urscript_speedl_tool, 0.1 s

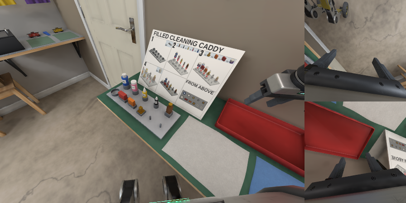R 372 267 238, 5 95 31, -99 1 15, 62. L -437 209 117, 0 100 0, -100 0 -9, 110. Base. Head -5 48. Camera 414, 0 74 67, 100 0 0

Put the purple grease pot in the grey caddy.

speedl(in_tool([0.028, -0.187, 0.002, 0.21, -0.08, 0.67]), a=5) # right
rq_move(112) # right
speedl(in_tool([0.000, 0.000, 0.000, 0.00, 0.00, 0.00]), a=5) # left
rq_move(0) # left
set_base([0.000, 0.000, 0.00])
set_head([0.00, 0.00])
